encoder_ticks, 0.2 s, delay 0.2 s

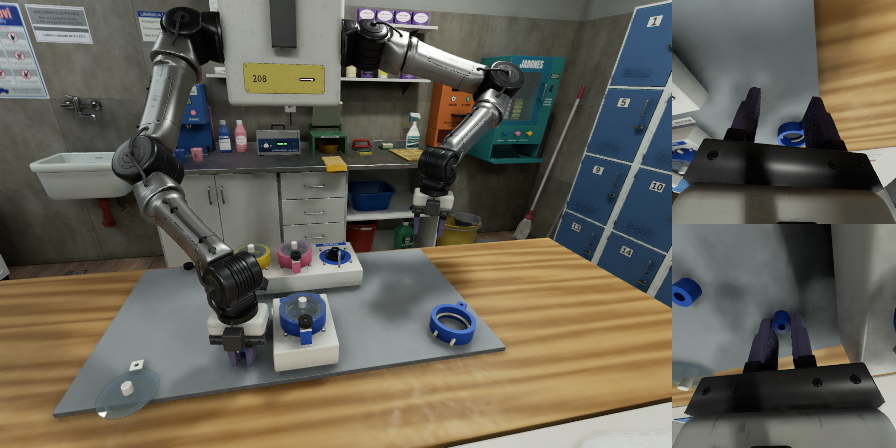R joints 43 14 -69 55 48 -70 51, 545 -118 28, 0 0 -100, 18 98 0, 18. L joints 52 71 -97 121 54 -62 36, 316 348 150, 0 0 -100, 42 91 0, 50. Torso joints 575. Base. Camera 1000 -37 504, -89 18 -42, 19 98 2
2540,2205,1260,2679,2597,1249,2625,18,2638,2852,941,3423,2659,1348,2452,50,575,0,0,2048

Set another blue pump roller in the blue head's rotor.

2541,2212,1261,2696,2597,1239,2632,0,2638,2852,941,3423,2659,1348,2452,50,575,0,0,2048
